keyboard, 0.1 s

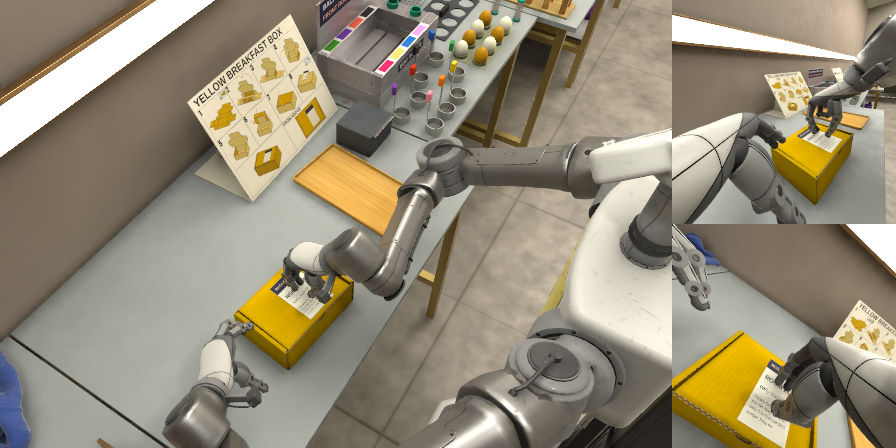R -64 1059 671, -3 100 1, -79 -3 61, 20, tips 16 32 134, 26 68 135, 7 69 136, -11 43 71. L -149 1024 498, 43 82 38, 39 21 -90, 99, tips 9 7 134, 25 -109 136, 7 -109 135, -11 -43 71. Base. Camera 1969, 0 78 62, 100 0 0

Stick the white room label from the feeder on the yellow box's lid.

R> d1 f6 x1
